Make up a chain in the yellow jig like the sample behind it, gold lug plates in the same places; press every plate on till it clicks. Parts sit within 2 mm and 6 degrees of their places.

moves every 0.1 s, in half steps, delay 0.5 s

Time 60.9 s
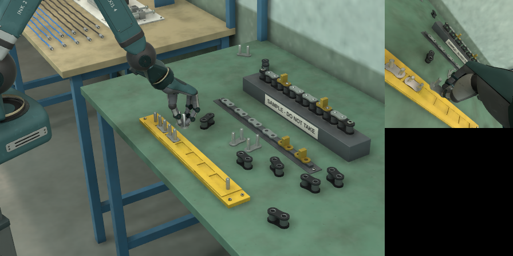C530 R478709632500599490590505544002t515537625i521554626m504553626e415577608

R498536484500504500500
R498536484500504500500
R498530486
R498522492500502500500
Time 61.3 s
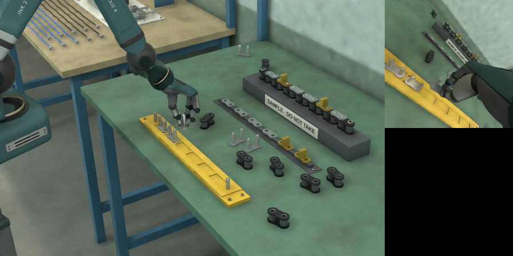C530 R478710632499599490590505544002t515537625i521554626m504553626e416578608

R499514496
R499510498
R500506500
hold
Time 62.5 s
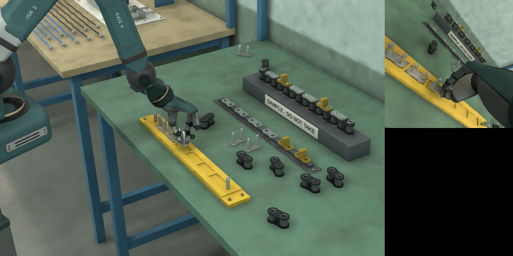C530 R478720628499599490591505541002t515537625i521554626m504553626e423584609

R502512499
R501508502
R501506504
R504502507500498500500
R502504506499498498500
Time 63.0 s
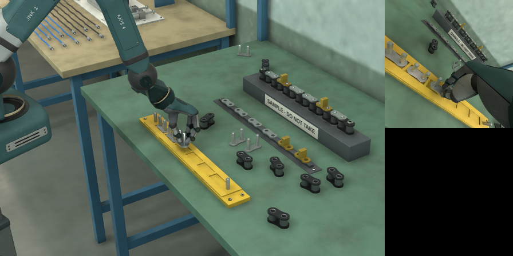C530 R478722628496599490592507540001t515537624i521554625m503553626e424585609

R499506504501498496500
R499506502502498493500
R501504502502498493500
R501504502502498493500
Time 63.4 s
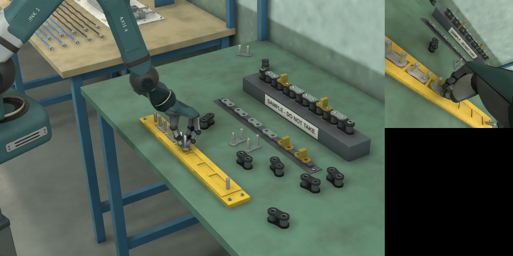C530 R478724629496600491592507539001t515537624i521554625m503553626e426587610

R500504500502500493500
R498504499503498489500
R497506497502498485500t501504499m501497499
R497502497501498489500t500501500i500499500m500499500
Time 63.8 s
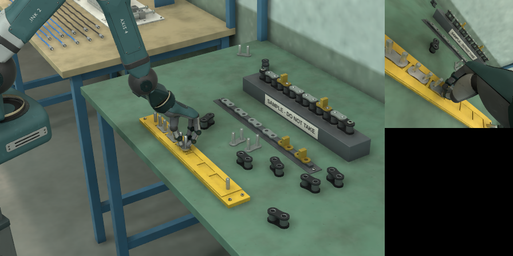C530 R479725629500600492591504540001t514537624i521553625m503553626e427588610

Rt500499500i500501500m500501500
R500498500t500497500i500503500m500503499
R500498500t500495500i500506500m500505499
Rt501489499i500512500m500513499
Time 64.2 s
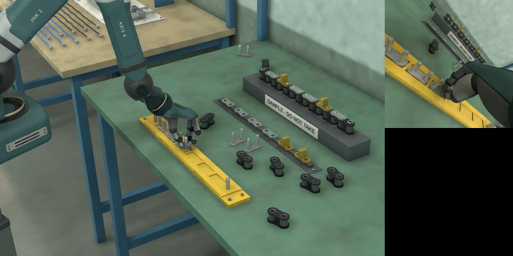C530 R478725629506600493591497541001t514537624i521553625m503553626e428588610

Rt501494499i500509500m500511499
Rt501497500m501506500
hold
R500498500
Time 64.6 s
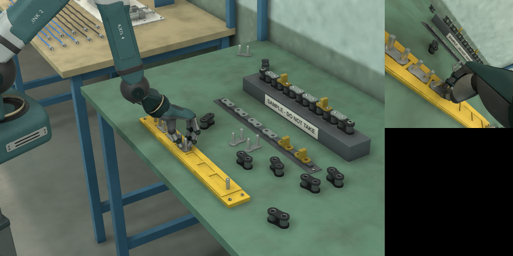C530 R478726629509599493591494542006t514535625i521555625m503556626e428589611

R500490500
R500478500t500499500i500501500
R500458500
R499444504
R501446520504500501500
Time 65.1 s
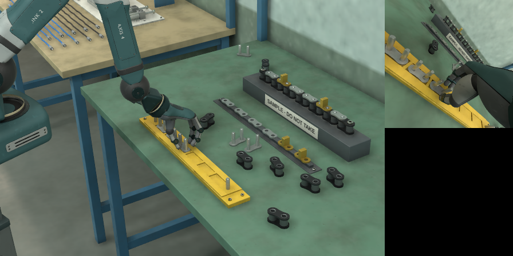C530 R478725629509599493591494542023t515528624i521565625m504566625e428589611

R505460540507500504500
R511480570510500506500
R512494592515500508500
R514502606517502510500
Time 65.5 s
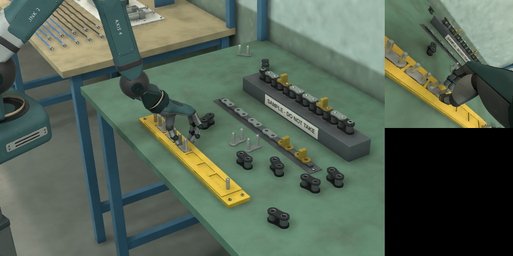C530 R478721629509599493591494542024t515527624i521566625m504566626e425585609

R513502610517504510500
R512502613519504509500
R512504613519506507500
R512504613519506507500
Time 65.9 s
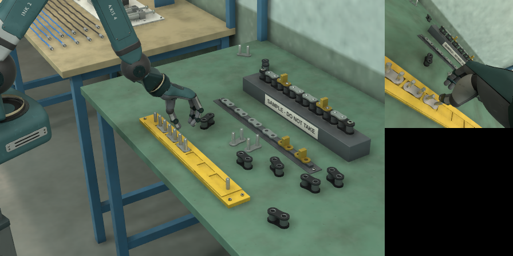C530 R480712640507600499591494541024t515527624i521566625m504566626e418581612

R512504613519508507500
R512504613519508507500
R511504611519508507500
R511504611519508507500
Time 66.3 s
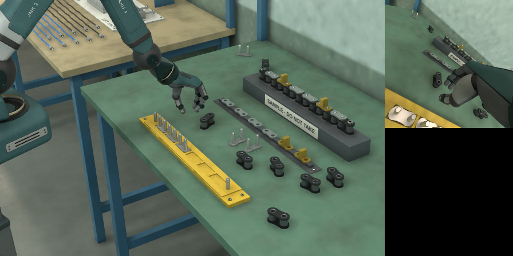C530 R483713662500599511592496538024t515527624i521566625m504566626e420586622

R511504611521508507500
R513504610520508505500
R513504610520508505500
R513504610520508505500
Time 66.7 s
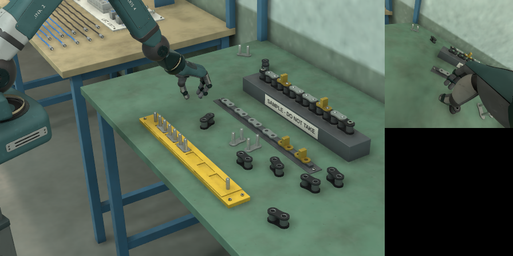C530 R485714683495597522594497533024t515527624i521566625m504566626e421591629

R513506608520506505500
R513506608520506505500
R514504604518506505500
R512504592518506504500
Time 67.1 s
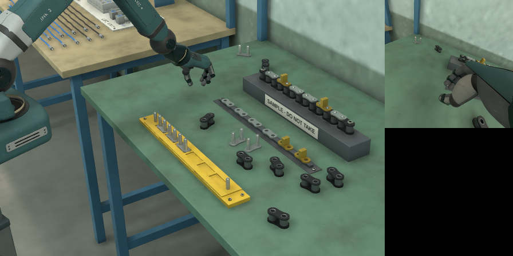C530 R488714706492593535596498528024t515527624i521566625m504566626e423600638

R510504576516504504500
R506502552511504501500
R506500531508502500500
R504500514
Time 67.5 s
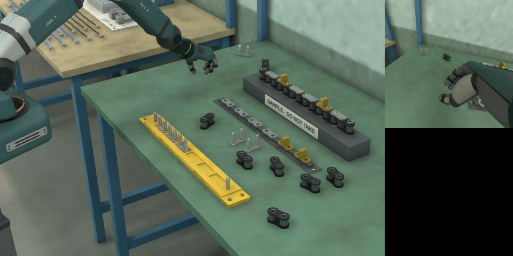C530 R490715729489587548597499523024t515527624i521566625m504566626e423612648

hold
hold
hold
B503500500
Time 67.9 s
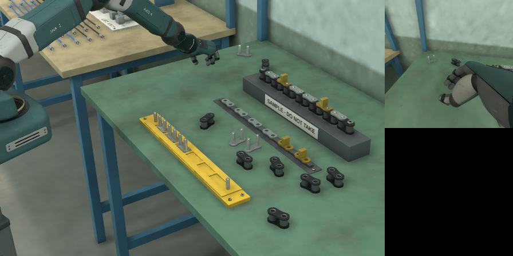C530 R492716747488582557598500520024t515527624i521566625m504566626e423625654

B513500500
B528500500
B543500500
B553500500
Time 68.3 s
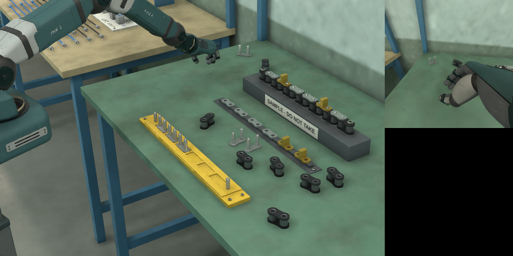C530 R493716748489581558598500519024t515527624i521566625m504566626e423625654

B560500500
B563500500
B562500500
B556500500
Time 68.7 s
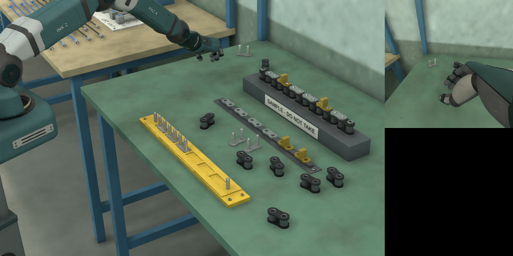C530 R500716755489581558598499519024t515527624i521566625m504566626e430625661

B546500500
B534500501
B519500501
hold
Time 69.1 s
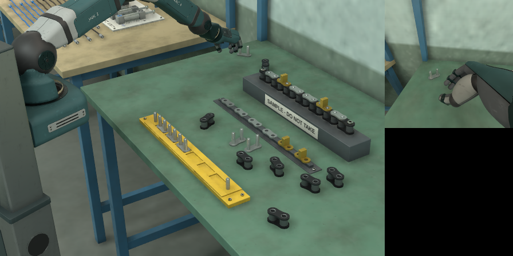C530 R517716773489581558598500519024t515527624i521566625m504566626e448625680

hold
hold
hold
hold
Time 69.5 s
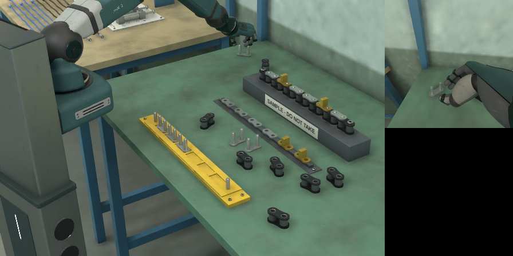C530 R528716785489581558598500520024t515527624i521566625m504566626e458625690

hold
hold
R506502509
R513504517
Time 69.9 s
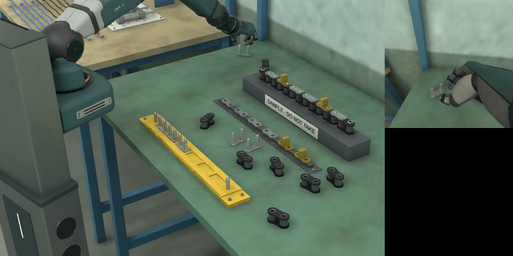C530 R527716784489581558598499520024t515527624i521566625m504566626e458625690

R523506531
R531510537
R528514534
R518512522
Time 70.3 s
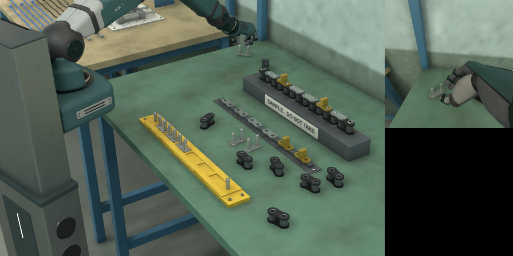C530 R528716785489581558598499520024t515527624i521566625m504566626e458626691

R509506510
hold
R502500499
hold
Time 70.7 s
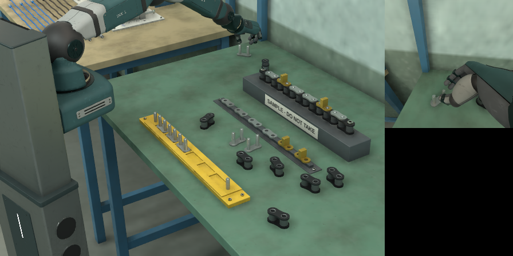C530 R533718791488581557598500520024t515527624i521566625m504566626e460638693

hold
R500506500
R500516500
R500530500
R502536499t500506500i500496500m500494500
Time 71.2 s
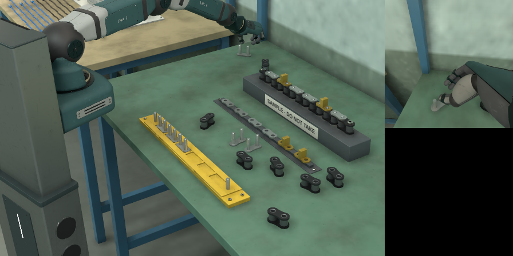C530 R534719793489581558598500520024t515527624i521566625m504566626e460642693

R502532501
R502522501i500496500m500494500
R500512500t500505500i500496500m500494500
Rt500505500i500496500m500494500
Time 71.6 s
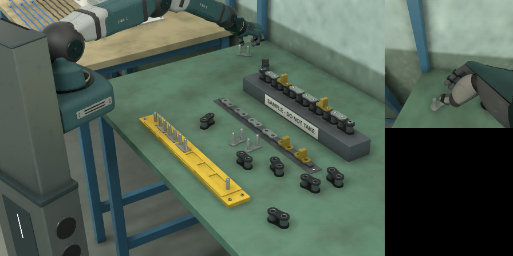C530 R534721793489581558598500520024t515527624i521566625m504566626e460644693

Rt500505500i500496500m500494499
Rt500505500i500496500m500494499
Rt500500499i500496500m500499499
Rt500500499i500495500
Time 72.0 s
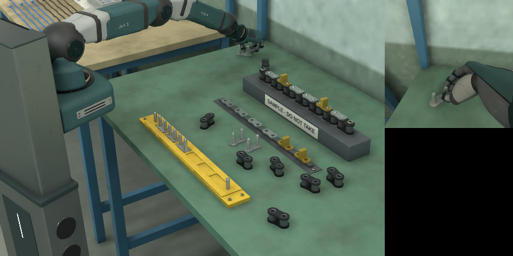C530 R535727793489581558598500520013t515533624i521562625m504559626e460651693

Rt500506498i499498499m500498499
Rt501511497i499497498m500497499
R500496500
R500490500
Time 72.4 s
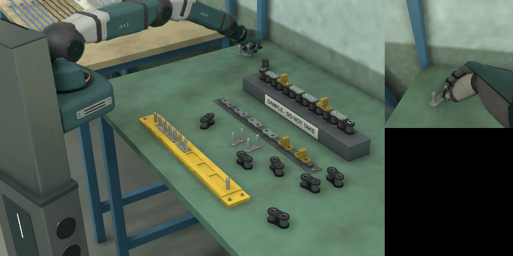C530 R535727793489581558598500520005t515536625i521557625m504554626e460651693

R500478500i500496499
R500468500t500508498m500496498
R500474500
Ri500495498
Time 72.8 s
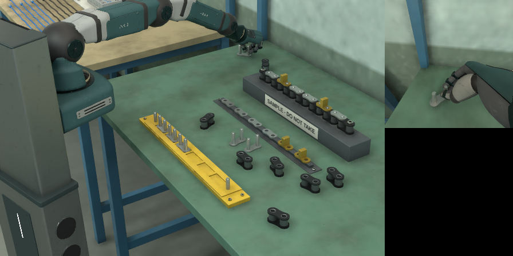C530 R534727793489581558598500520004t515537624i521557625m504554626e460651693

Rt501509497i499494498m501495498
Rt501510497
R498498499t501511497i499494498
R495496491
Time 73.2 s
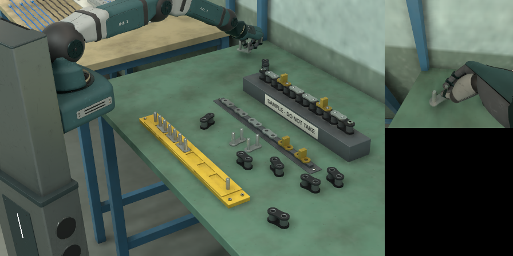C530 R535722793489581558598499520003t515538624i521557626m504554626e460646693

R492494479
R485494459500502500500m500494497
R477494440500504500500
R469496417500504500500
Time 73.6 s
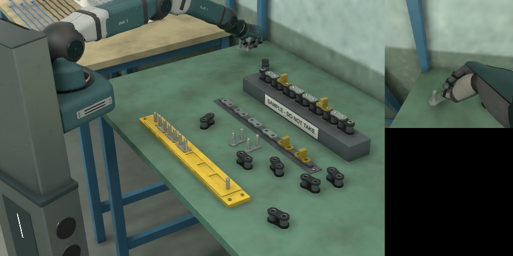C530 R534722793489581558598500520003t515538624i521557625m504555626e460646693

R463498402498506501500
R459498395499506502500
R459498395499508502500
R461500395499508502500
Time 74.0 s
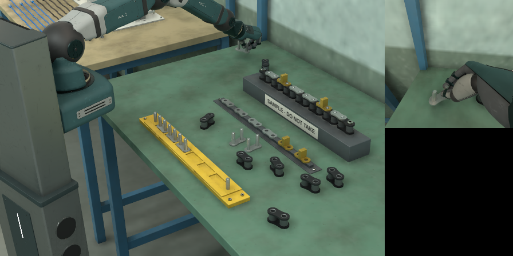C530 R532721785490581558598499518003t515538625i521557625m504555626e460633691

R459500395498508501500
R459500395498508501500
R459500395498508501500
R460500397498508501500
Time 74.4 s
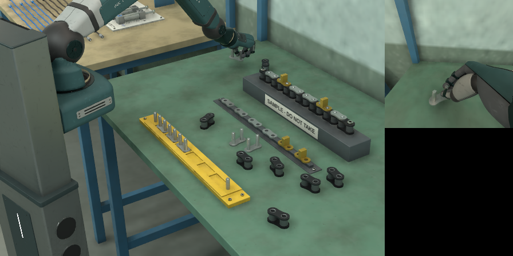C530 R525721767492581559599499514003t515538625i521557625m504554626e459618686

R464502404500510500500
R470512421501508502500
R478520442499506502500
R489524468
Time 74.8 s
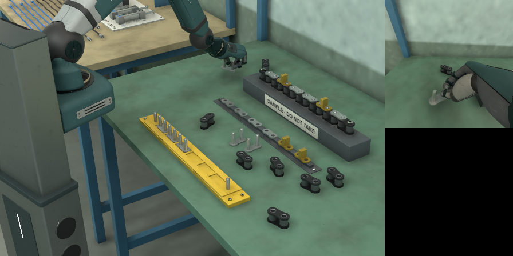C530 R516720742496581559600499508003t515538625i521557625m504554626e458603677

R496524485500502500500
R499516496
hold
hold
